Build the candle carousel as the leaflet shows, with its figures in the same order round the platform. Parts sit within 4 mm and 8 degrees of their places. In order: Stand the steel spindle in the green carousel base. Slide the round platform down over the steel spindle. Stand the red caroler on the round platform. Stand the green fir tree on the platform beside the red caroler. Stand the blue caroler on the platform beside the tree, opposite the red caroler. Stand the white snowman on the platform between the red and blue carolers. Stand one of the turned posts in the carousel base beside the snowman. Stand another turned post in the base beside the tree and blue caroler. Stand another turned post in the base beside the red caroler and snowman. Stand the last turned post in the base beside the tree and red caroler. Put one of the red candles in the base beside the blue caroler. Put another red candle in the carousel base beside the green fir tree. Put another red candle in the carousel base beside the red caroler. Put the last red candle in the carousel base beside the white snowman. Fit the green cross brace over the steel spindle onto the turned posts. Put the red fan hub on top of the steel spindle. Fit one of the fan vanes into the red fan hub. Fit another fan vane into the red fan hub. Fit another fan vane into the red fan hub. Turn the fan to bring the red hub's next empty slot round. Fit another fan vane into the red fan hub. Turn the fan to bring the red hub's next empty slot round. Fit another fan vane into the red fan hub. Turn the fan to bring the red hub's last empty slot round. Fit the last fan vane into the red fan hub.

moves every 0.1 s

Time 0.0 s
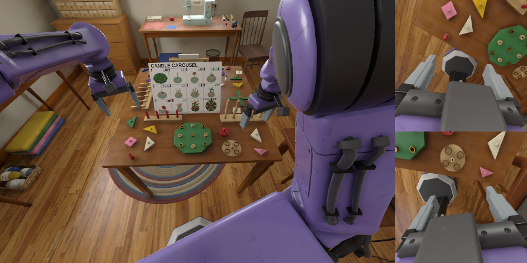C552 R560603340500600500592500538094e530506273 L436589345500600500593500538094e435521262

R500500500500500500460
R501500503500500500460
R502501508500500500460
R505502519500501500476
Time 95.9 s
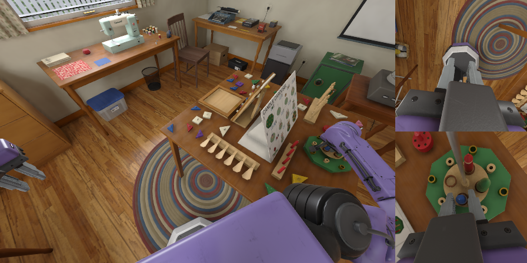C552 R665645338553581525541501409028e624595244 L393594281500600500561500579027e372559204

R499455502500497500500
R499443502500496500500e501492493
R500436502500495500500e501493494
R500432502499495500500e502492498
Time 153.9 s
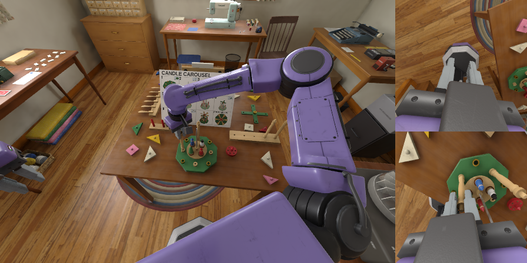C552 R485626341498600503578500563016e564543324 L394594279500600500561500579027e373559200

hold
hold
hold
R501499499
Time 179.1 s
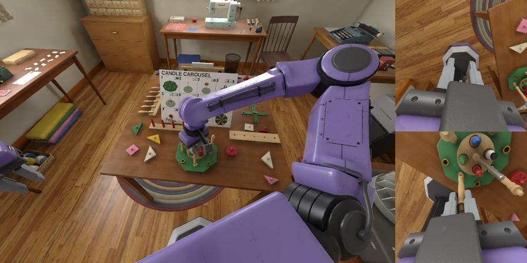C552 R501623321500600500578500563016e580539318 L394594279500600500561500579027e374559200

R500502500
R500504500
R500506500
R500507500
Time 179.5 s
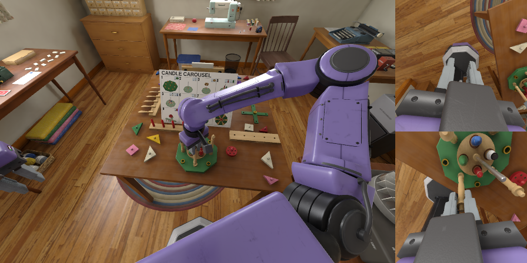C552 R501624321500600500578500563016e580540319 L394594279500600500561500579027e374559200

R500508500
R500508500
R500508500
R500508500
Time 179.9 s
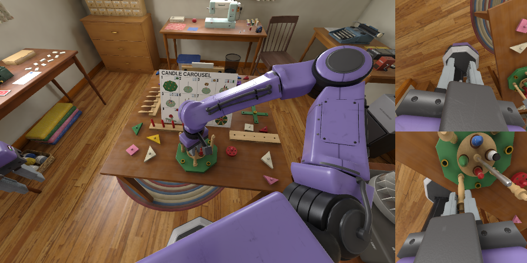C552 R501627321500600500578500563016e579540319 L394594279500600500561500579027e374559200

R500507500
R500507500
hold
hold
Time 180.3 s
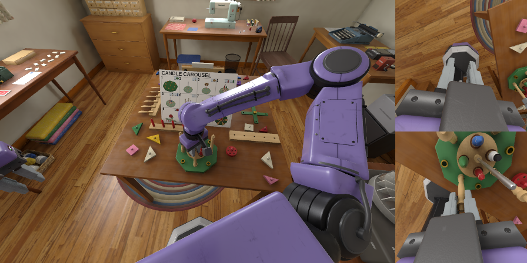C552 R501628321500600500578500563016e579541320 L394594279500600500561500579027e373559200

R500500500
hold
hold
hold
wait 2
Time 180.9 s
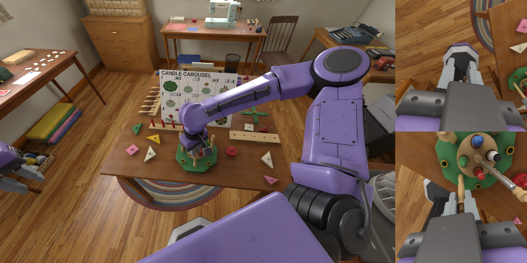C552 R501628321500600500578500563016e579541320 L394594279500600500561500579027e374559200

R501500500500500500514
hold
hold
hold
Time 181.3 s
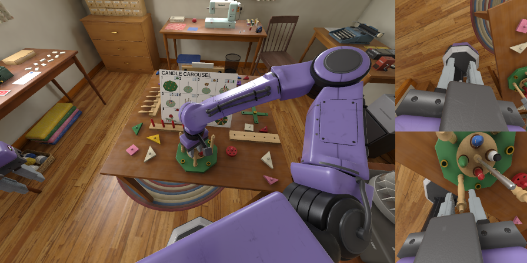C552 R501628321500600500578500563030e579541320 L394594279500600500561500579027e374559200

R500497500
R500492500
R497483503501498501500
R492471508503495503500
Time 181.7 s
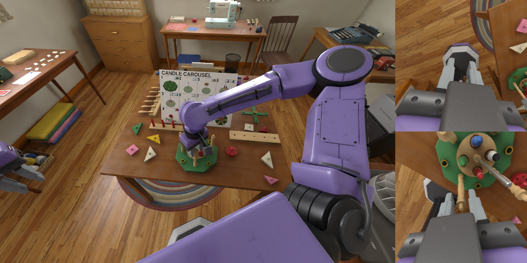C552 R501626321500600500578500563030e579540319 L394594279500600500561500579027e374559200

R483464517506492505500
R472463529507491507500e494494499
R462470539508489508500e485501505
R454481547509487509500e479508510
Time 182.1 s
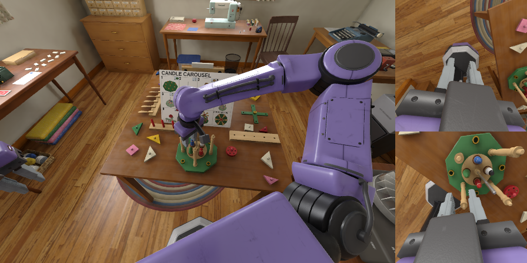C552 R494616328493600507572500570030e578538318 L394594279500600500561500579027e373559200

R451493551509486510500e475514513
R449504552509487511500e472520515
R449513552508488510504e469525516
R449520551507489510500e466528516
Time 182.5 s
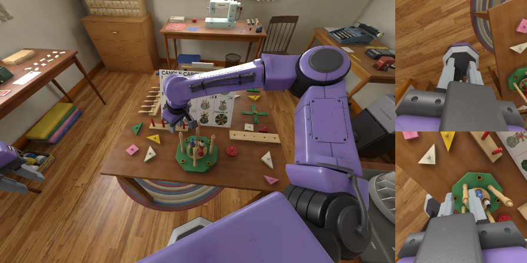C552 R479615344482597514561500579034e569543323 L394594279500600500561500579027e374559200

R450524551507490509500e464530514
R451527550506491509500e463533512
R452530549506491509500e461537510
R452531548506491509500e461540507
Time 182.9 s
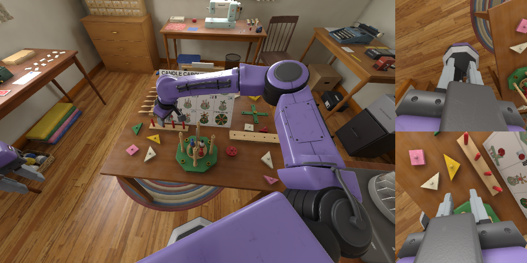C552 R463622360472594517552501585034e557552327 L394594279500600500561500579027e374559200

R453533547506490509500e458543504
R453532546506490510500e457545500
R456531543505490510500e455546496
R461527538505492509500
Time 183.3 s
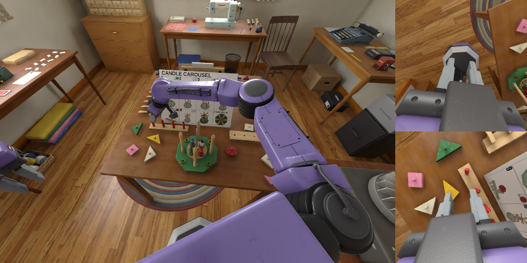C552 R449632374461590517542501591034e544566328 L394594279500600500561500579027e374559200

R469523531504493508500
R478517523
R486511515502497504500
hold
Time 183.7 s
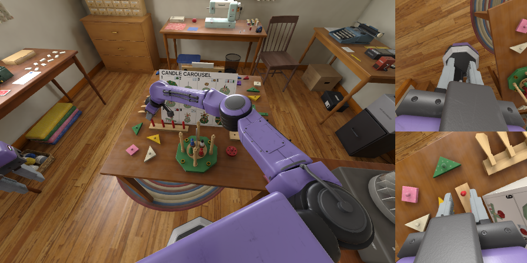C552 R441637382455587517537501593034e532575324 L394594279500600500561500579027e374559200

hold
hold
hold
hold
R500505500
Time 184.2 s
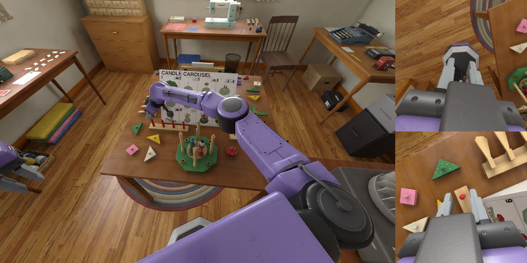C552 R440638384453587518536500593034e531576324 L394594279500600500561500579027e374559200

R500510500
R500519499
R500527499
R500532499
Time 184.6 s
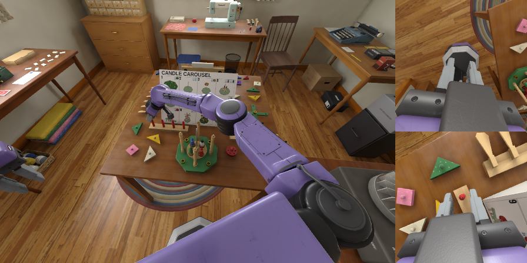C552 R440643384453587518536500593034e530579323 L394594279500600500561500579027e374559200

R500532500
R500526500
R500518500501500500500
R500510500
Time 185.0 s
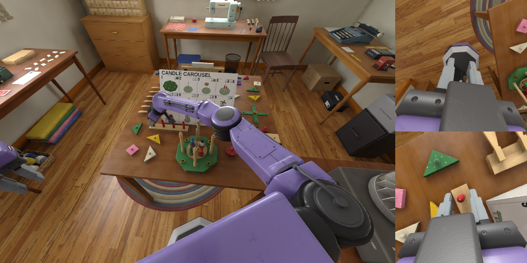C552 R440652384453587518536500593034e527583321 L394594279500600500561500579027e374559200

hold
hold
hold
R500500500500500500473
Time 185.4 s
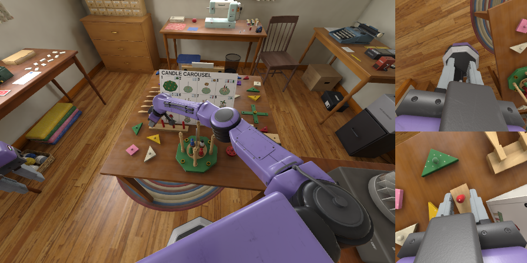C552 R440653384453587518536500593034e527584321 L394594279500600500561500579027e374559200

hold
hold
hold
hold
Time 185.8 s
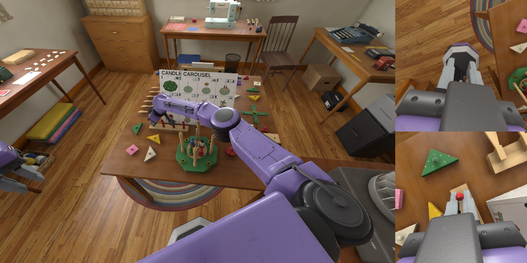C552 R440653384453587518536500593012e527584321 L394594279500600500561500579027e374559200

hold
R500494500
R500488500
R501483499500496500500
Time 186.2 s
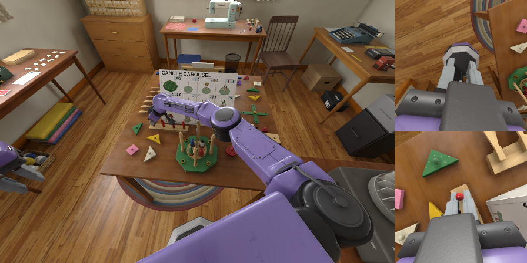C552 R440652384453587518536500593012e527583321 L394594279500600500561500579027e374559200

R502483496500490500500
R504484493500484500500
R505487487500479500500e512501505
R508491481500476500500
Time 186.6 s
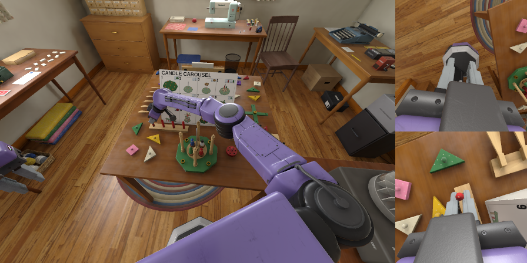C552 R440647382451587512523499597012e530581323 L394594279500600500561500579027e374559200

R511494476500474500500
R512496478500474500500
R511497481499473500500
R510499485499473500500
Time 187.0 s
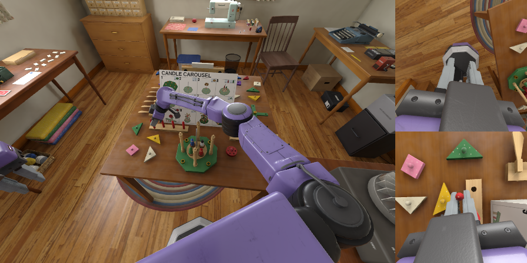C552 R443646375450587498495499600012e535583325 L394594279500600500561500579027e373559200

R510500486499473500500
R512500487500474500500
R514499488500474500500
R517499488500474500500
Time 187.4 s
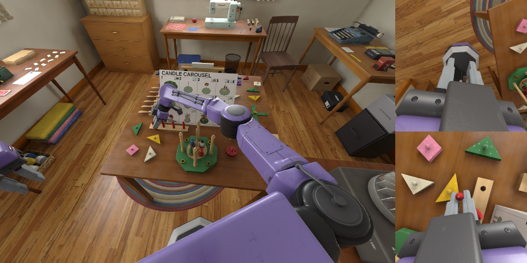C552 R447646371452587485470499595012e534584324 L394594279500600500561500579027e374559200

R519499488500474500500
R521500488500474500500
R523499487500474500500
R526499487500474500500
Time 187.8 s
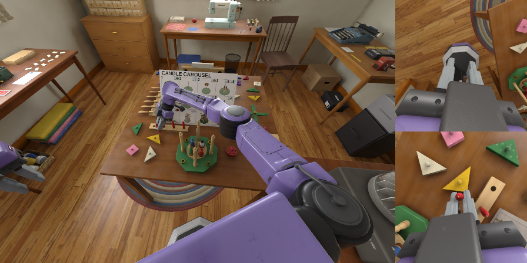C552 R452645368458587473445499583012e534584324 L394594279500600500561500579027e374559200

R528499487500474500500e506504502
R530499488499473500500e506504501
R531499488499473500500e509504501
R534499488500473499500
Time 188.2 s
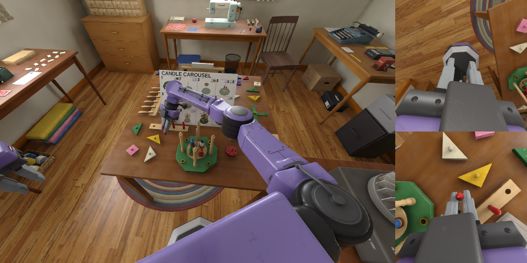C552 R461645364467586462423499564012e536585324 L394594279500600500561500579027e373559200

R536498488500474499500
R538499488500474499500
R540499488499474500500
R542499488499474500500
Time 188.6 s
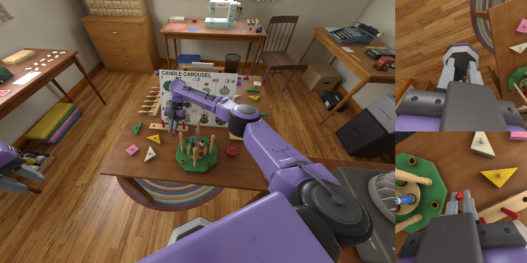C552 R472644360479587455408499540012e543585326 L394594279500600500561500579027e374559200

R542499488499474500500
R539499490500477499500
R533499492500480499500
R524499494500485499500e513502501
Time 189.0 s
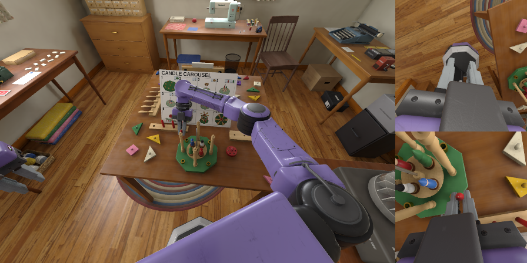C552 R485644356493587451401499512012e551585328 L394594279500600500561500579027e373559200

R515499496500489499500
R508500498
R504500499
hold
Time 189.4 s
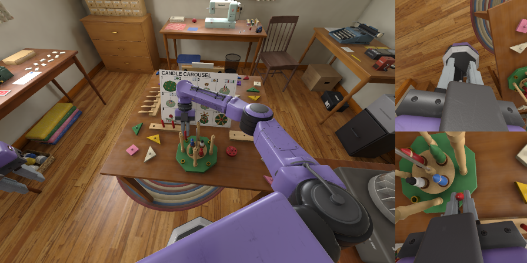C552 R489644355498587450400500503012e553585328 L394594279500600500561500579027e374559200

hold
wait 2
R500501500
R501502499
R502504499501500500500
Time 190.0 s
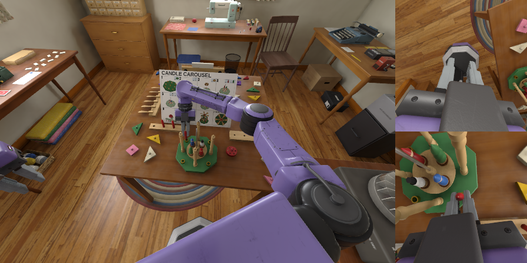C552 R490645355499587450400500502012e553586328 L394594279500600500561500579027e374559200

R502506499
R501506500
R500507500
R500506500
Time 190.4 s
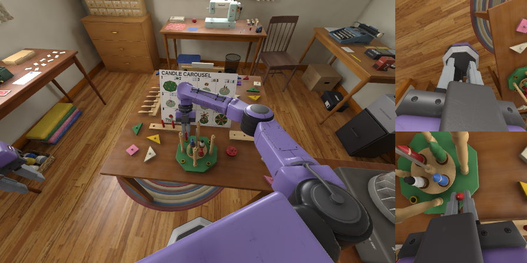C552 R490647355499587451400500502012e553586327 L394594279500600500561500579027e374559200

R500507500
R500507500
R501508500
R500507500
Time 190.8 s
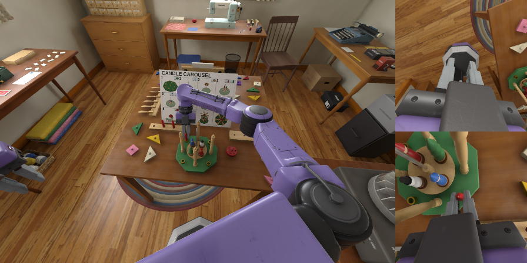C552 R490648355499587451400500502012e553587327 L394594279500600500561500579027e374559200

R500507500
R500505500
hold
R500500500
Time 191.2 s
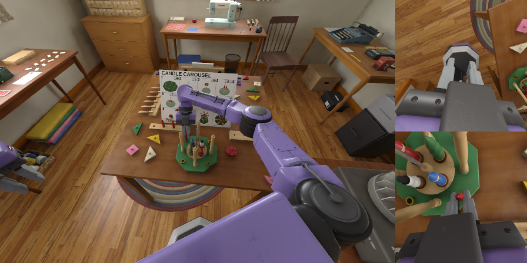C552 R490650355499587451400500502012e552588327 L394594279500600500561500579027e373559200

hold
hold
hold
hold
hold
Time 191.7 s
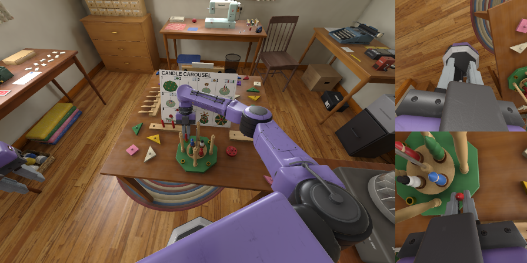C552 R490650355499587451400500502012e553588327 L394594279500600500561500579027e374559200

R500500500500500500515
hold
hold
hold
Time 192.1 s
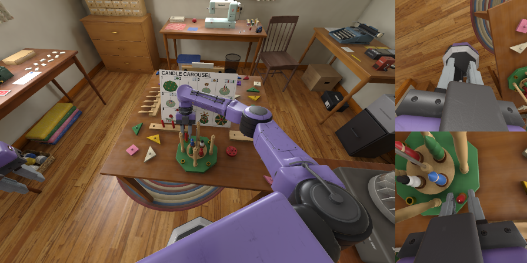C552 R490650355499587451400500502027e553588327 L394594279500600500561500579027e374559200

R500497500
R501491500
R500485501500503500500
R499479501500508500500
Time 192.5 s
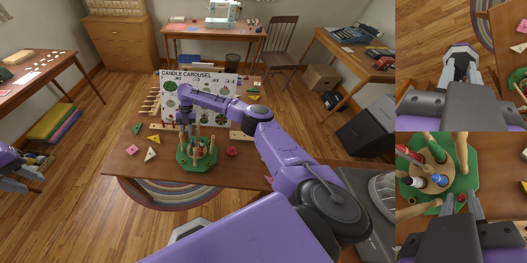C552 R490648355498587451400500503027e554587327 L394594279500600500561500579027e374559200

R498476501500515500500
R497473502500520500500
R496473503499524500500
R495474505499525500500
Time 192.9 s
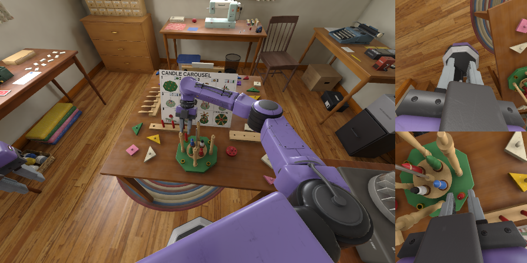C552 R489639356488587453403500525027e559583328 L394594279500600500561500579027e373559200

R493477507499526500500e518493500
R492480508500526501500
R491483510500526501500
R492486512500526500500
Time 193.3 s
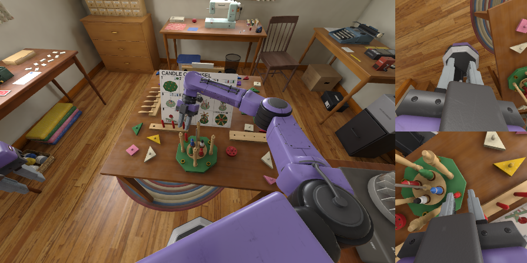C552 R486633358475587458414499551027e565580328 L394594279500600500561500579027e374559200

R491489513499526500500
R490493515499525500500
R489497516500525501500
R488499518500526501500
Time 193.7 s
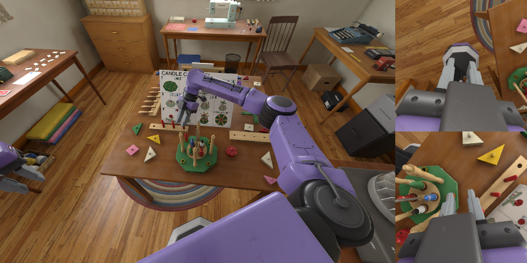C552 R483631363464587466431500572027e567579328 L394594279500600500561500579027e374559200

R488502519500526500500e504502499
R487503519500526500500e501502500
R485505518500526500500e501504499
R484505517500526501500
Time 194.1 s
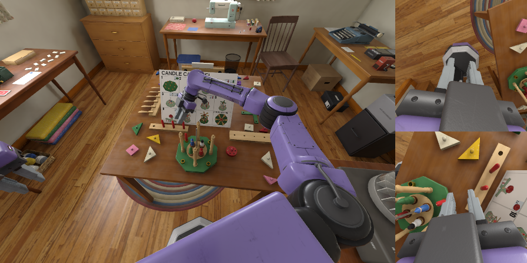C552 R480631368457587475451500587027e568579328 L394594279500600500561500579027e373559200

R482506516500526501500
R481506516500525501500
R479506516500526500508
R478506516501526500500
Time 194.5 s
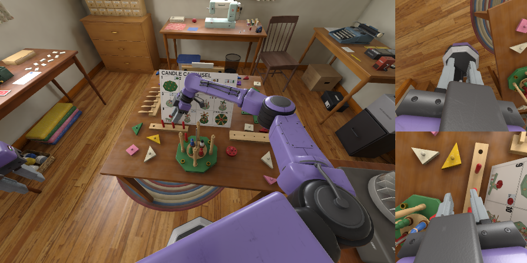C552 R473633374451587490480501598035e566579328 L394594279500600500561500579027e373559200

R476507514501526500500
R474507513501526501500
R472508513500526501500e480500501
R471508512500525501500
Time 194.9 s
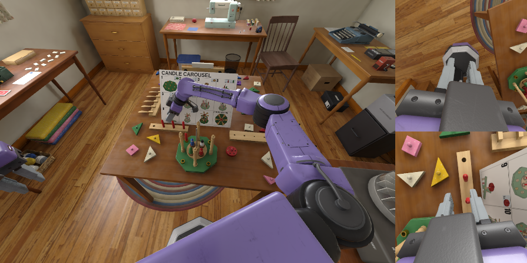C552 R465636378450587504509500600035e562577329 L394594279500600500561500579027e373559200

R471508511500524500500
R473507510501522500500
R477506507501518500500
R483504505501513500500
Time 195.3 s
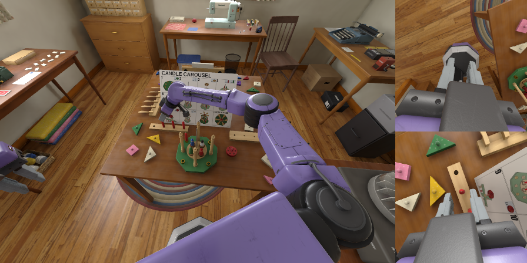C552 R457638381452587515531500595035e554577329 L394594279500600500561500579027e374559200

R489502503500508500500
hold
R498501501500502500500
hold
